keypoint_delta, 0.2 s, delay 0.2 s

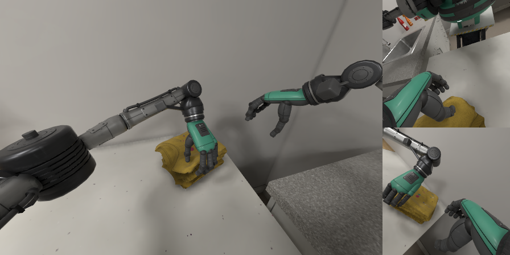R 215 227 381, -18 98 12, -61 -21 76, 70, tips 15 4 125, 21 89 125, 4 89 125, -13 89 122, -27 90 109. L 9 336 318, -19 98 -3, -62 -10 78, 42, tips 15 -18 125, 21 -75 125, 4 -75 125, -13 -76 121, -27 -78 110. Base. Head -2 22. Camera 1272, 0 53 85, 100 -1 0

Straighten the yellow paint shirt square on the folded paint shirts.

R500500500497499503503501496t500500500i500500500m500500500r500500500l500501499 L500495499492495514497503508t500501500i500497500m500499500r500499500l500499500 B500500500
